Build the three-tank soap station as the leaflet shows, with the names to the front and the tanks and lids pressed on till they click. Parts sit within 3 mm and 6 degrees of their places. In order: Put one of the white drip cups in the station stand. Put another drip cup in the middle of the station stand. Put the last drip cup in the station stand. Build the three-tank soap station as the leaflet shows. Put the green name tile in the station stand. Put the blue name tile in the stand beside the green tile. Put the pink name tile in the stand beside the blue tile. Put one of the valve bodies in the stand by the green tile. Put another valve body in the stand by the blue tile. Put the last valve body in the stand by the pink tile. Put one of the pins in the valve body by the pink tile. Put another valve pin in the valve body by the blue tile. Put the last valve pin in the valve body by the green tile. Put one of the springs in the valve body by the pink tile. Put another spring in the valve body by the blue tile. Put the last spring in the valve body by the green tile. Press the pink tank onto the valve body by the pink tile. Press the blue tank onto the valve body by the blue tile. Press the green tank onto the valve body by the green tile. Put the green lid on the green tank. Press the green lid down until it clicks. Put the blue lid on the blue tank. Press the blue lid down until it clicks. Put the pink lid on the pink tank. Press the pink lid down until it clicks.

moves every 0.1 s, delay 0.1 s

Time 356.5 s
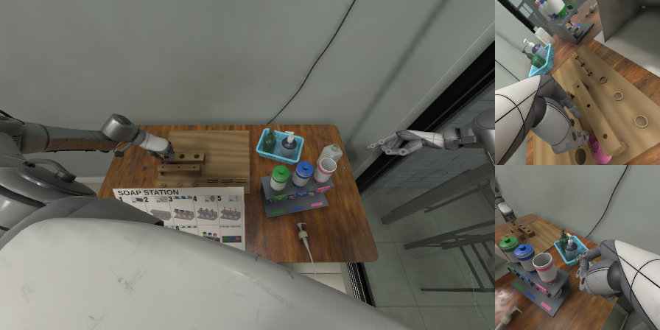C558 R614636339452582469458510590000t527585603i530614634m505543570r489540563e634598247 L408685373494599511400494500013t515470634i517428635m507453581r489457571e371575311 E522558

L487505502
hold
hold
L501498499500499500500
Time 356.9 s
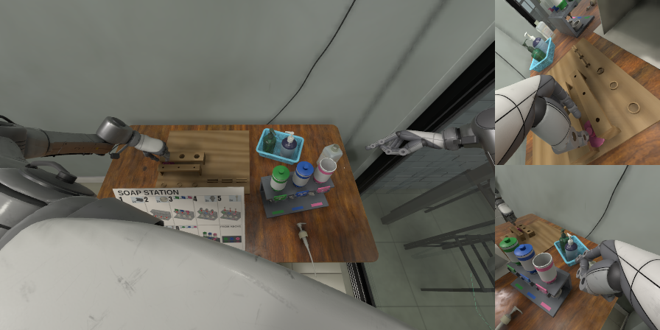C558 R614636339452582469458510590000t527585603i530614634m505543570r489540563e634598247 L404688374493599512400494498013t515471634i517428635m507453581r489457571e371578310 E522558

hold
hold
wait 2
R501500498 L502499498
R503500497 L503498498
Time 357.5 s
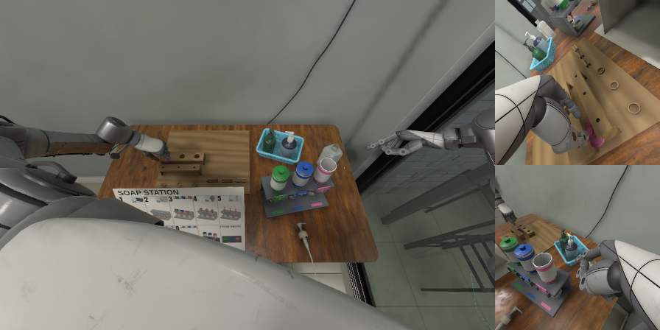C558 R614636339452582469458510590000t527585603i530614634m505543570r489540563e634598247 L404687374493599511400494497013t515471634i517428635m507453581r489457571e371578310 E522558

hold
hold
hold
R500499499 L501509501501500500500
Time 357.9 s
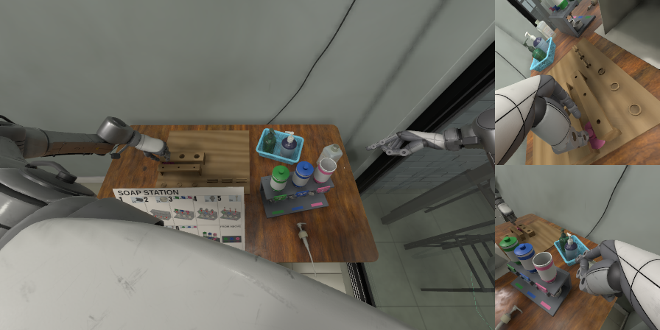C558 R614636338452582469458510590000t527585603i530614634m505543570r489540563e634598247 L404687374493599511400494497013t515471634i517428635m507453581r489457571e371577310 E522558

L501518504502501501500
L501522504502501501500
L500519504503500501500
L500517502504500500500
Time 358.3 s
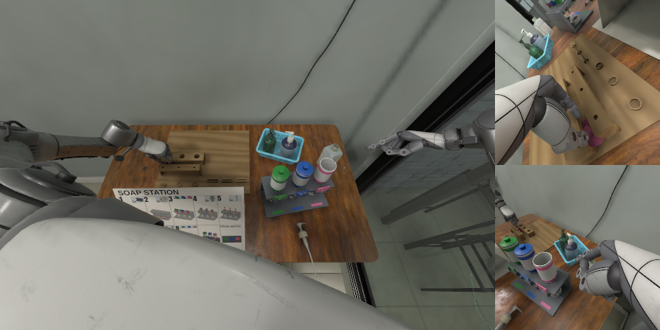C558 R614636339452582469458510590000t527585603i530614634m505543570r489540563e634598247 L404694376493599513400493498013t515471634i517428635m507453581r489457571e374583311 E522558

L500514501504500500500
L500511500
L500508500
L501504500501500501500
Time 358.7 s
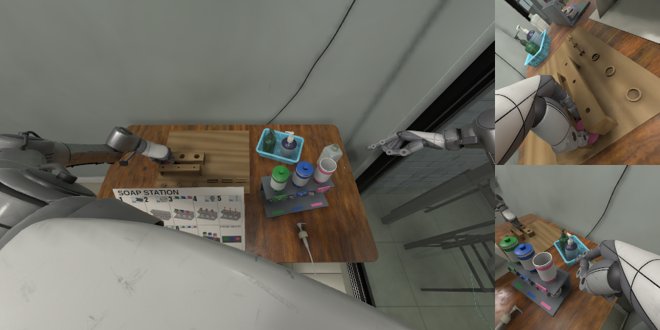C558 R614636339452582469458510590000t527585603i530614634m505543570r489540563e634598247 L404700377493598517400494498013t515471634i517428635m507453581r489457571e377590310 E522558

hold
hold
hold
Lt500497500i499502500
Lt501496500i500503500
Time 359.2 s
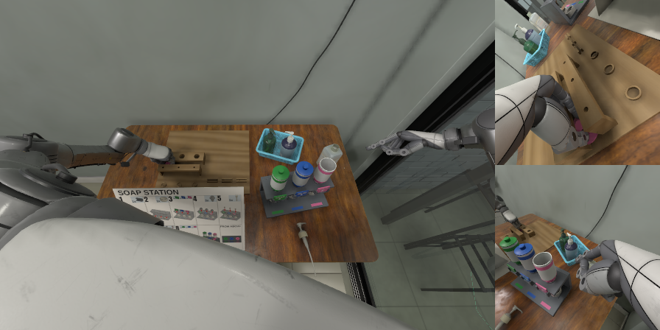C558 R614636339452582469458510590000t527585603i530614634m505543570r489540563e634598247 L404701378493598518400493498013t515470634i517429635m507453581r489457571e377591310 E522558

hold
Lt500497500i500504500
Lt500502500
Li500504500
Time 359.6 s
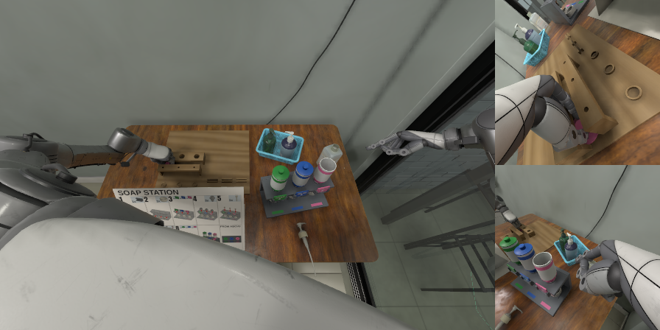C558 R614636339452582469458510590000t527585603i530614634m505543570r489540563e634598247 L404701378493598518400493498009t516467634i516432635m507453581r489457571e377591310 E522558

Lt499500500i500501500
Lt501495499i501504499m500500499
Lt501490498i501508498m500500496r500500497
Lt501488497i502510497
Lt501490497m500500496r500500497
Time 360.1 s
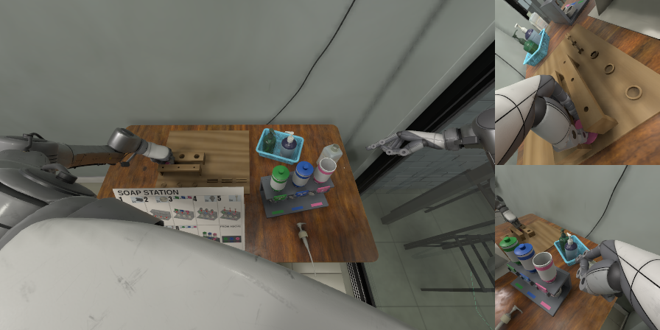C558 R614636339452582469458510590000t527585603i530614634m505543570r489540563e634598247 L404702378493598518400493498006t516466634i517435635m507453578r489457569e377591310 E522558

Lt501490497i502509497m500500497r500500497
Lt500490497i501509497m500500497r500500497
Lt501490498m500500497r500500497
L502500498498500500500t501490498m500500497r500499497
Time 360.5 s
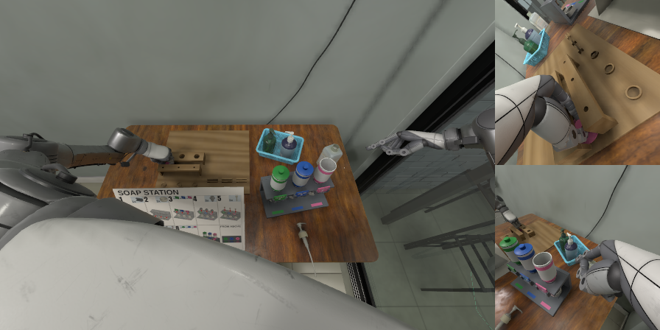C558 R614636339452582469458510590000t527585603i530614634m505543570r489540563e634598247 L404702378493598518400493497005t516466633i517435635m507453574r489457566e377591310 E522558

L504499499495500500500
L508499499491501500500t501490497m500500497r500499497
L510499499488501500500t501490497m500500497r500499498
L511499499486501500500t500491498i501508498m500500497r500499498
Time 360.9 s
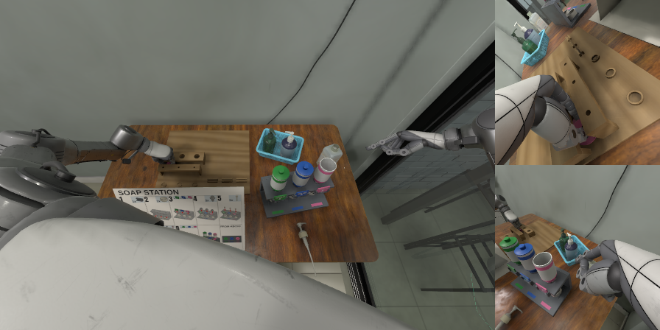C558 R614636339452582469458510590000t527585603i530614634m505543570r489540563e634598247 L406702377493599509400493499005t516466634i517435635m507453571r489456562e380591313 E522558

L512499499486501500500t500490497i501509497m500499497r500499499
L513500498488501500500t500490497r500498499
L512500498489501500500t501490497
L512499498491501500500t500490497
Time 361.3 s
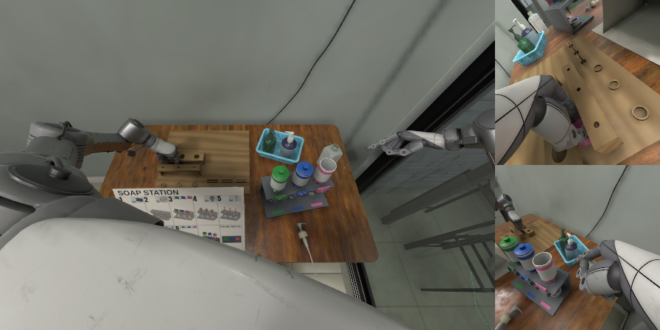C558 R614636338452582469458510590000t527585603i530614634m505543570r489540563e634598247 L411702376493599491400493501006t516466634i517436635m507452568r489454561e388593320 E522558

L512499498493501500500t500490497
L511499498495501500500t500490497
L511499498496501500500t500493499i501505499
L508499498t500495499i501504499
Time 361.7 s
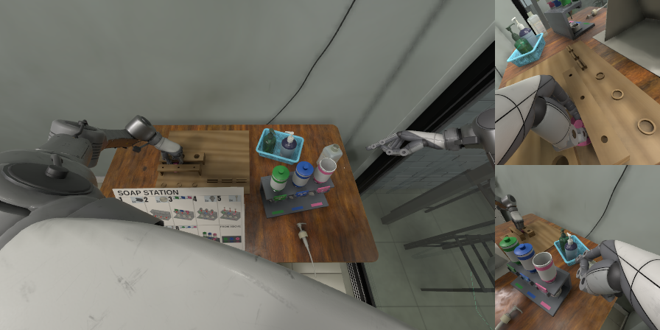C558 R614636338452582469458510590000t527585603i530614634m505543570r489540563e634598246 L416702376493598482400494504006t516465634i517435635m507452568r489453560e395596325 E522558

Lt500496499i501503499m500500502r500501501
L501499498499500500500t500496499i500503499m500500503r500501502
Lt500496499r500501503
Lt500497499m499501502
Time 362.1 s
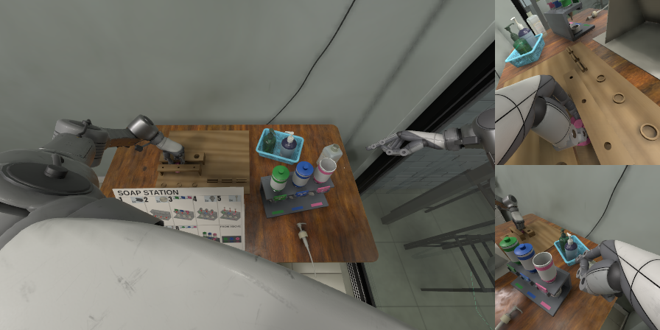C558 R614636338452582469458510590000t527585603i530614634m505543570r489540563e634598246 L417702375493598479400494504006t516466634i517434635m507452570r489454562e397597325 E522558

hold
Lt500498500i500502500m500500501
Lt500499500i500499500m501499499r500500499
Lt500501500
hold
Lt500501500i500499500
Lt500501500i500498500
Lt500502500i500497500
Li500497500
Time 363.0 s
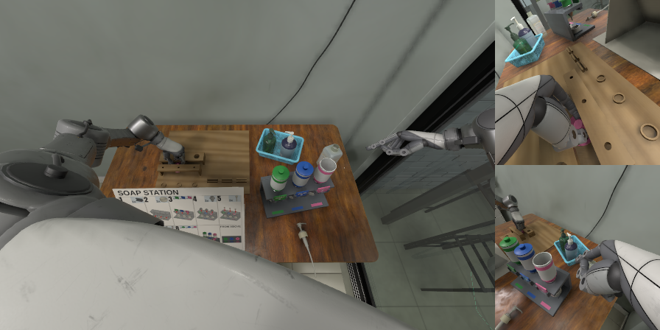C558 R614636338452582469458510590000t527585603i530614634m505543570r489540563e634598246 L417702375493598479400494504009t516467634i517433635m508452570r489454562e397597326 E522558

hold
hold
Li499499500
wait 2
Li500501500
L500495499501500500500
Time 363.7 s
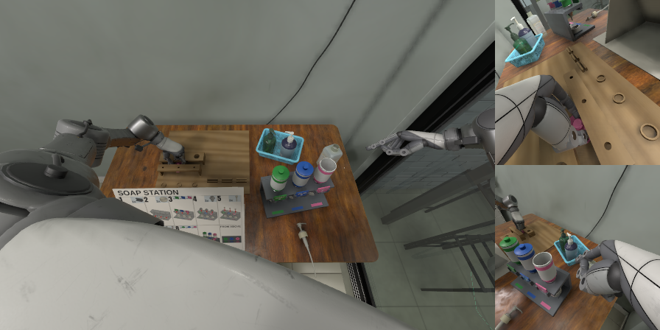C558 R614636338452582469458510590000t527585603i530614634m505543570r489540563e634598246 L417702375493598479400494504012t515469634i516430635m508452570r489454562e397597326 E522558

L500490500502500500500
L500484501504500501500t500501500i500499500m499501503r500501503
L499480501507500501500m499501505r500501505
L492478501508500503500m499500505r500501506
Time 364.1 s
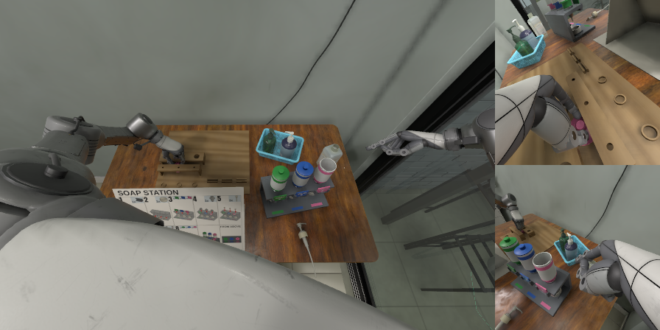C558 R614636338452582469458510590000t527585603i530614634m505543570r489540563e634598246 L417699376492598482400493504012t515469634i516430635m508452570r489455563e392592325 E522558

L481480501507499508500m500499504r500501505
L473481501507499513500m500499504r500501504
L469482501507499515500m500500502
L468482501506499515500t500501500m500500502
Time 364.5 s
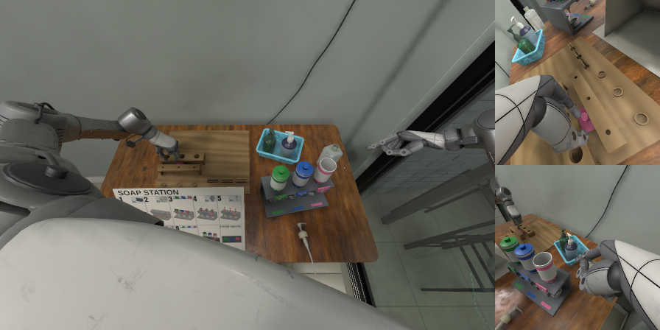C558 R614636338452582469458510590000t527585603i530614634m505543570r489540563e634598247 L410690378481598493402481502013t515470634i516429635m507452576r489456570e382579323 E522558

L469482502506499515500m500500502
L474484501505499513500
L481488500504499509500
L488492500502500506500m500501501
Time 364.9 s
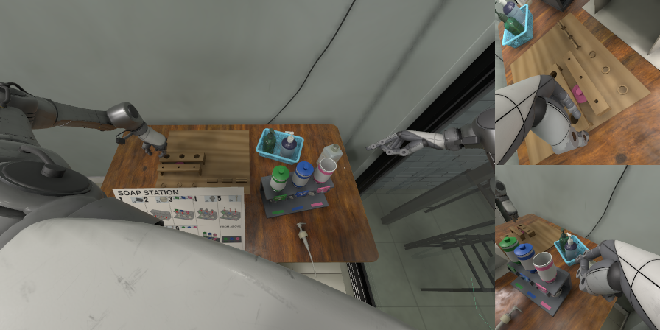C558 R614636338452582469458510590000t527585603i530614634m505543570r489540563e634598247 L396684379461592501408461498014t515471634i516429635m507452579r489457571e377567323 E522558

L495496500
L499498499500500501500m500501501
hold
hold
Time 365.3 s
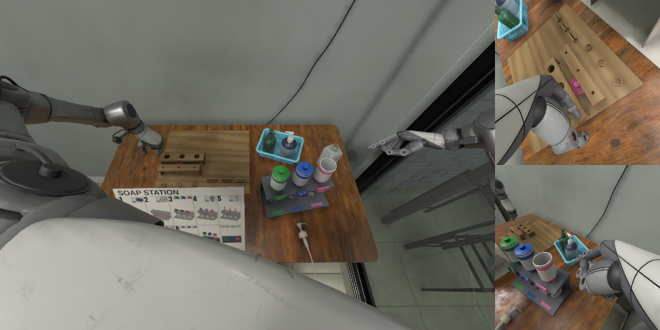C558 R614636338452582469458510590000t527585603i530614634m505543570r489540563e634598246 L392682379456590503410456497013t515471634i516429635m507453580r489457571e376564323 E522558

Lt500497500i500495501m499500501
Lt503485500i499477501m499499515r500501507
Lt508457491i504445492m497468550r498491536
Lt513437475i508431476m496412548r494447558
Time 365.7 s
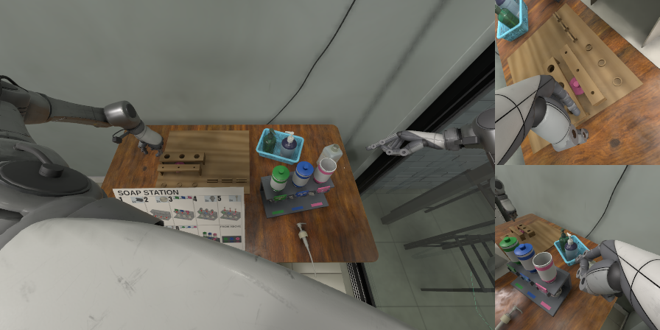C558 R614636338452582469458510590000t527585603i530614634m505543570r489540563e634598246 L392682379456590503410456497012t516463634i516415636m506454589r490458575e376564323 E522558

Lt513440468i511445473m496390517r492399536
Lt508466477i509471480m501416485r494400501
Lt503488490i505490491r498440479
Li502499499m502493494r500483486
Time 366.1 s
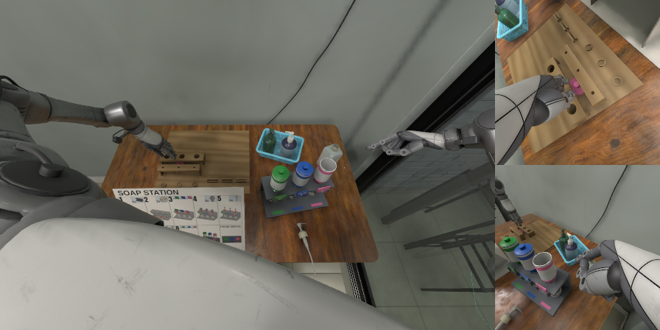C558 R614636338452582469458510590000t527585603i530614634m505543570r489540563e634598246 L392682379456590503410456497037t529400605i527349609m503344619r481357618e376564323 E522558

Lt499503501i502509508m501525515r500505503
Lt499505499i503517514m500586513r503558520
Lt498513498i503523517m501612471r507603492
Li501524514m501585441r507597450
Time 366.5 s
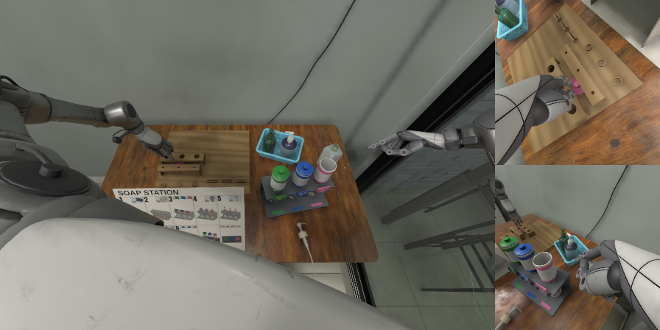C558 R614636338452582469458510590000t527585603i530614634m505543570r489540563e634598246 L392682379456590503410456497006t529402605i530361619m504399636r483383629e376564323 E522558

Lt498510501m501533445r506553438
Lt499506501i500509504
Lt500502499
Lt500501499r500499494
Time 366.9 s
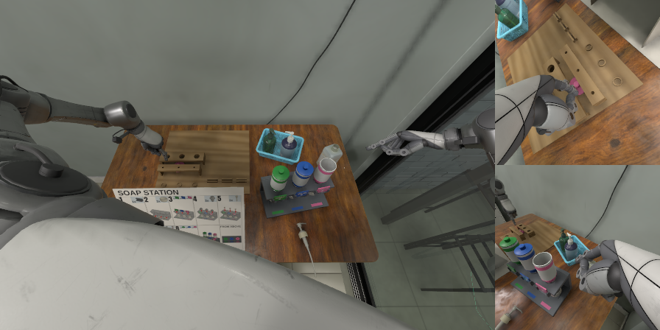C558 R614636338452582469458510590000t527585603i530614634m505543570r489540563e634598246 L392682379456590503410456497000t527413604i531381631m506457576r490461569e376564323 E522558

L501505499t500501500m500500497r500498495
L502515499t500501500
L502522499502501500500
L502521499506502500500m500500497
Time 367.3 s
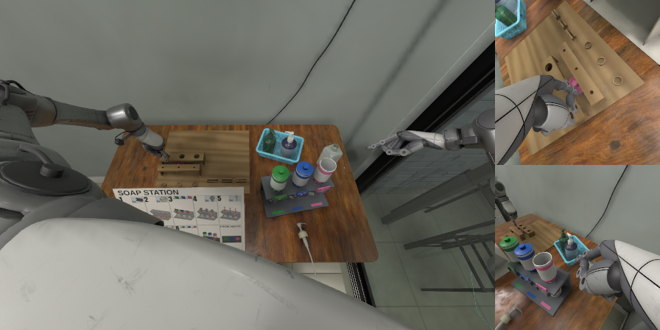C558 R614636338452582469458510590000t527585603i530614634m505543570r489540563e634598247 L393686379456590503410456497000t527414602i531381631m505457575r490459564e377567324 E522558

L502516499511504500500
L502512497514505500500
L501508498515505500500m501500497
L501507498515504500500
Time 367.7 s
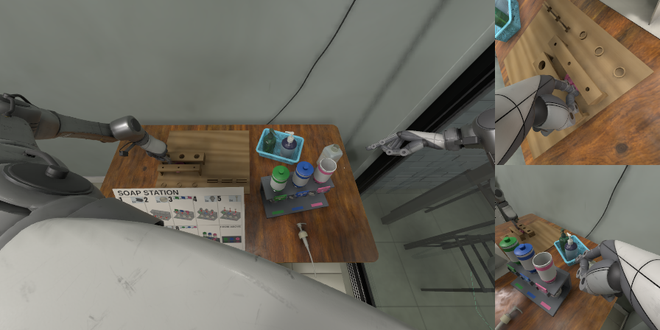C558 R614636338452582469458510590000t527585603i530614634m505543570r489540563e634598246 L393693380457588519410457495000t527414602i531381631m505457573r490459564e376572320 E522558

L501507499512503500500
L501506499507502500500
L502504500m500500497
L505501500
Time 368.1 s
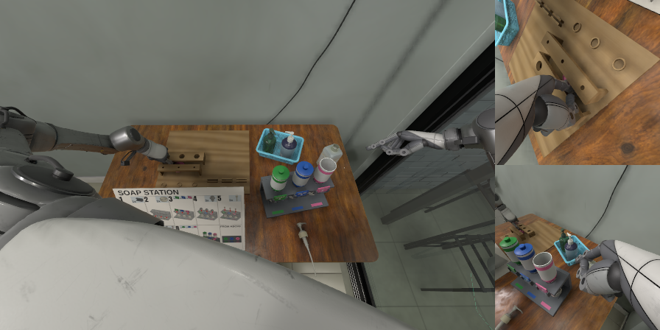C558 R614636339452582469458510590000t527585603i530614634m505543570r489540563e634598247 L394696381458585532410458492000t527414602i531381631m506457572r490459564e374576315 E522558

L509499499501500500500
L511499499
L510499499m500500498
L511498499
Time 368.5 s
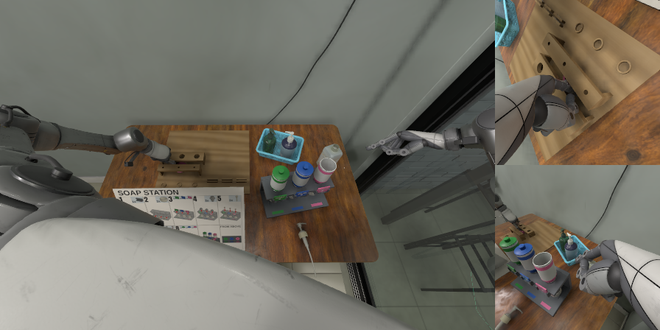C558 R614636339452582469458510590000t527585603i530614634m505543570r489540563e634598247 L397697381457584533410458492000t527414602i531381631m506456571r490459564e374576316 E522558

L511498498
L511499499
L511499499
L511498499
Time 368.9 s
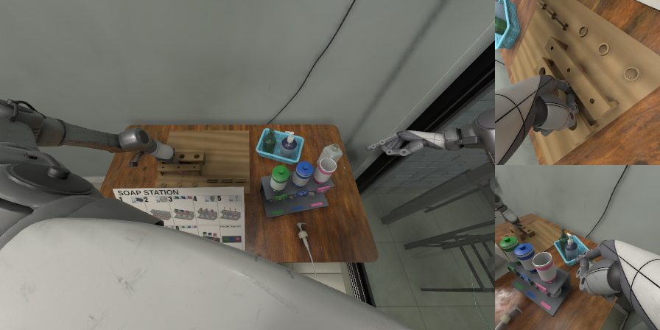C558 R614636338452582469458510590000t527585603i530614634m505543570r489540563e634598247 L401697381457584533410458492000t527414602i531381631m505456570r490459564e376575319 E522558

L508498499
L504499499
hold
hold
